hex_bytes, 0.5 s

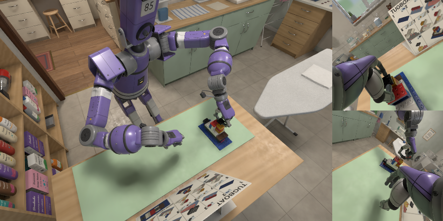R 6 728 362, 0 100 0, 86 0 51, 46, tips 15 16 125, 24 77 126, 6 77 125, -10 40 66. L 265 720 479, -1 100 1, -54 -1 84, 16, tips 17 -25 107, 18 -67 108, 6 -45 63, -10 -42 56. Base. Camera 1729, -3 79 62, 100 3 0

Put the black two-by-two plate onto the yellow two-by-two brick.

80080080080080080083F8008008008008008008008008008008008007EF7BA857800800800FD7800800800800800800800800800800800800800800800
